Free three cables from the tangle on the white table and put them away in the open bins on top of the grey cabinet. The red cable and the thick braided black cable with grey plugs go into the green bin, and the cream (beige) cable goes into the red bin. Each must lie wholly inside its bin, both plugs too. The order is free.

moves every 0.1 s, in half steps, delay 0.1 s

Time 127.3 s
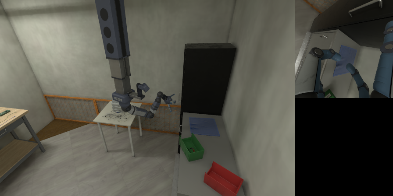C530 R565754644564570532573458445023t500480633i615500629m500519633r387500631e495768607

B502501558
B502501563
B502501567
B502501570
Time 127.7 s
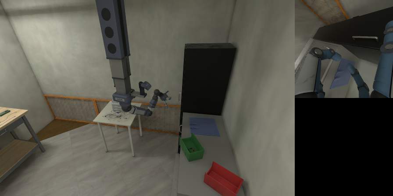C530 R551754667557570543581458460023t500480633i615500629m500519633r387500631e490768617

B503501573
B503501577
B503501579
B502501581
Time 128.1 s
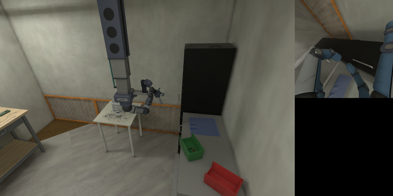C530 R529754691546569555588458479023t500480633i615500629m500519633r387500631e481768628

B503501582
B503501583
B503501584
B503502585
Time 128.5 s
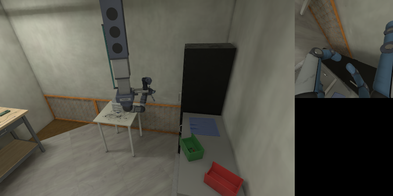C530 R499754711531570565591458502023t500480633i615500629m500519633r387500631e468768638

B503502584
B503501583
B502501582
B502501581
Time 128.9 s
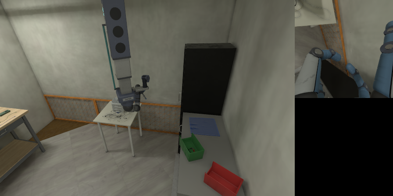C530 R464754723513570571587458525023t500480633i615500629m500519633r387500631e452768645

B503501579
B503501576
B503501573
B502501570
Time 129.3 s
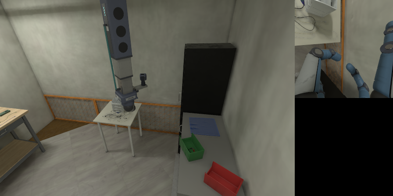C530 R429754726496570572579458545023t500480633i615500629m500519633r387500631e436768647

B502501566
B502501562
B502501558
B502501553
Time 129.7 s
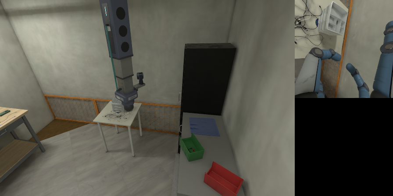C530 R401754722482570570568458560023t500480633i615500629m500519633r387500631e423768646

B502501548
B502500543
B501500538
B501500532
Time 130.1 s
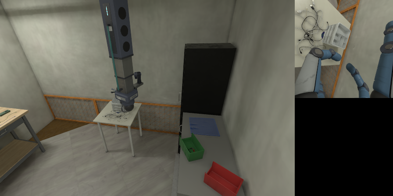C530 R381754715472569566559458569023t500480633i615500629m500519633r387500631e414768643

B501501526
B501501520
B500500514
B500500508
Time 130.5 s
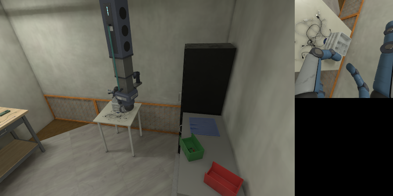C530 R371754711467569564554458573023t500480633i615500629m500519633r387500631e408768641

hold
hold
hold
hold
hold
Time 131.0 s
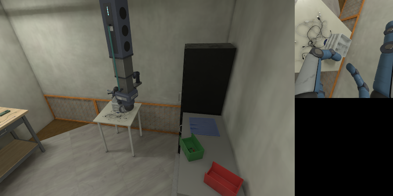C530 R370754710466570564553458574023t500480633i615500629m500519633r387500631e408768641

R501512496
R502526491499500499500
R502548486494498497500
R502568483491498495500
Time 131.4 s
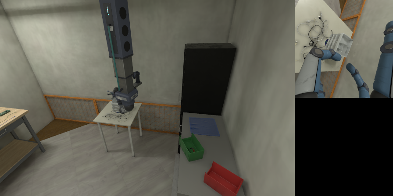C530 R370758709467570563553459574023t500480633i615500629m500519633r387500631e408770639

R504588477484500491500
R504602474480500490500
R504608474477498487500
R506610473477498487500
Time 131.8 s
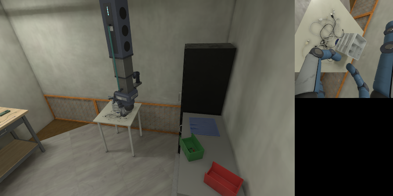C530 R371779704471580553549465580023t500480633i615500629m500519633r387500631e411778633

R506608473478498488500
R504608471478500488500
R503608473480500490500
R503608473480498490500
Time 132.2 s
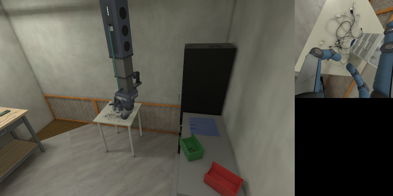C530 R373803697479590538546474585023t500480633i615500629m500519633r387500631e414784627

R506610473480498490500
R504606474482500490500
R504592477484500491500
R505576480485498492500
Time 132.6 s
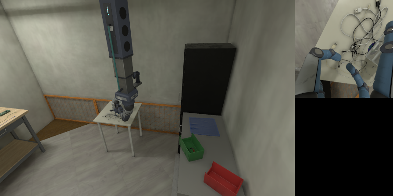C530 R374827691486596525544484588023t500480633i615500629m500519633r387500631e416788622

R501554487491498495500
R500534492494500497500
R501516496
R500504500499500499500
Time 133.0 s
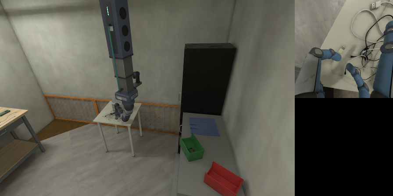C530 R374838688489598518543488590023t500480633i615500629m500519633r387500631e416788621

R500500500
hold
hold
hold
R501510501496500496500
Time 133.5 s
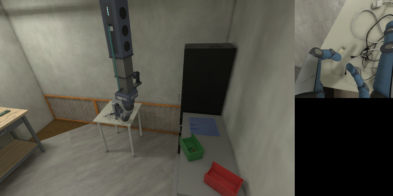C530 R374838688490598518542488590023t500480633i615500629m500519633r387500631e416788621

R503526503487498491500
R500542506479498487500
R497548506475496486500
R499538501482498490500
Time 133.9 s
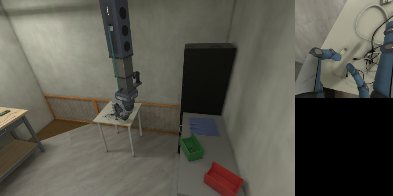C530 R375843689496600509541494591023t500480633i615500629m500519633r387500631e413784627

R499524499493500496500
R499522499e489492503
R499520501e480494495
R501516501
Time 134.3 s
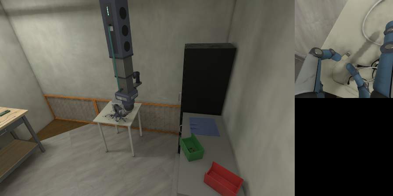C530 R375850689500600500540500592023t500480633i615500629m500519633r387500631e409778632

R503518497
R501516501
R497512500
hold
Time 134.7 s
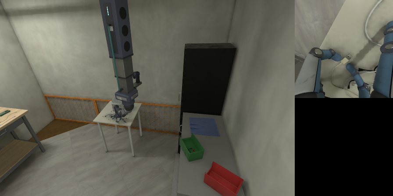C530 R375853689500600500540500592023t500480633i615500629m500519633r387500631e408777632

Rt500500501m501500501r498500498
Rt500503501m501496501
Rt500504501
Rm500496501
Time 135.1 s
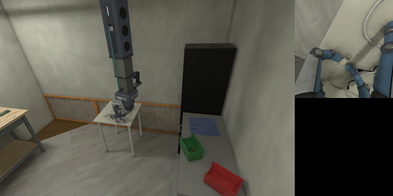C530 R374854689500600501540499592018t500483632i615500629m500517632r388500631e408777632

Rt500503501m500496501
Rt500503501m500496501
Rt500499500m501500500
Rt500502498i497500502m500496497r499500499
Rt500504496i494500505m500492494r503500502
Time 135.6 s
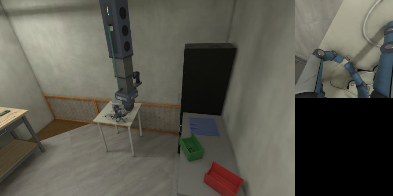C530 R374854689500600501540499592011t500486632i615500629m500514632r388500631e408777632

Rt500506496i494500505m500490493r506500505
Ri494500505m500491494r508500506
R501502499i494500505r508500506
R501500499r509500507
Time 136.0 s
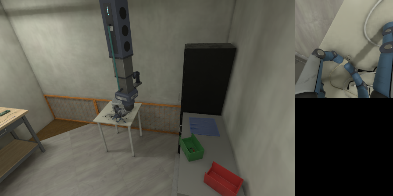C530 R375854689500600500540500592010t500487630i612500632m500513631r389500633e408777633

Ri494500505m500491495
Ri494500505r507500505
hold
R500504497
